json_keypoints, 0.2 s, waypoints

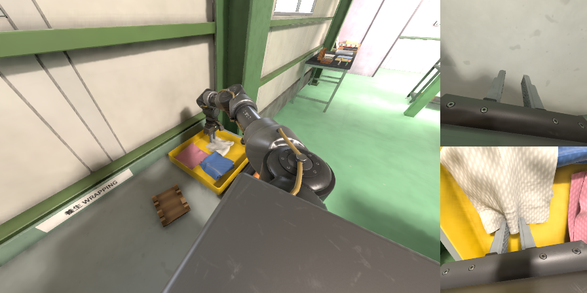R 521 -664 28, 0 0 -100, 7 100 0, 19. L 394 387 182, 0 0 -100, 47 88 0, 31. Base. Head -58 42. Camera 95 -71 624, 39 -63 -67, -85 -53 0
{"right": {"points": [521.7, -663.8, 147.9, 519.9, -683.7, 27.9, 522.8, -644.5, 27.8]}, "left": {"points": [393.7, 386.2, 301.8, 406.2, 408.9, 181.9, 382.4, 364.2, 181.7]}, "base": [0.0, 0.0, 0.000], "head": [-1.012, 0.731]}

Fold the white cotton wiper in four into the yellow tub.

{"right": {"points": [521.8, -663.6, 147.6, 520.4, -679.5, 27.7, 522.6, -648.3, 27.6]}, "left": {"points": [393.7, 386.2, 301.7, 406.2, 408.8, 181.8, 382.4, 364.1, 181.6]}}
